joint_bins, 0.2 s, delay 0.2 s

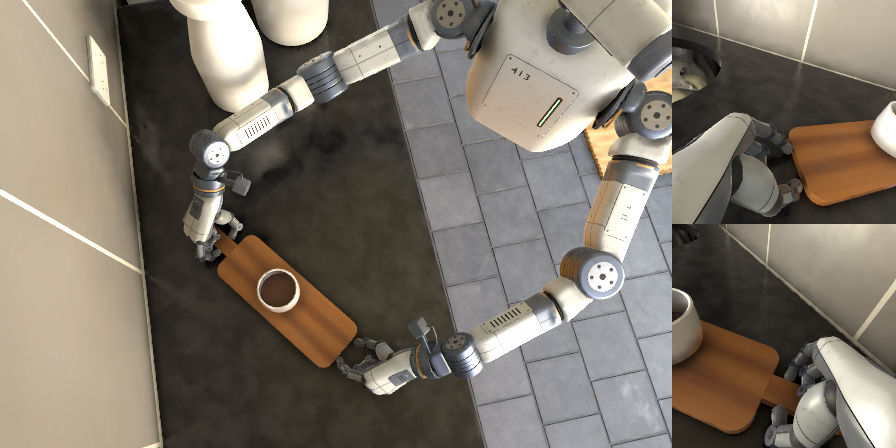R joints 50 39 -15 47 67 -63 -8, 598 -352 2, 6 43 -90, 99 -11 1, 18, tips 16 23 107, 17 68 109, 6 44 66, -10 40 58, -22 39 53. L joints 69 18 -76 47 104 -31 18, 630 -16 12, -6 -71 -70, -100 10 -1, 15, tips 17 -28 124, 23 -76 127, 5 -40 64, -10 -38 59, -21 -37 55. Torso joints 576. Camera 698 -15 1109, -23 -15 -96, -55 83 0

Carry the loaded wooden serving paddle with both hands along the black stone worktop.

126 128 122 136 117 129 137 70 129 131 128 128 127 128 128 128 131 128 129 132 128 128 130 128 128 128 127 128 128 128 35 127 128 128 128 127 127 128 128 128 128 128 128 128 128 128 128
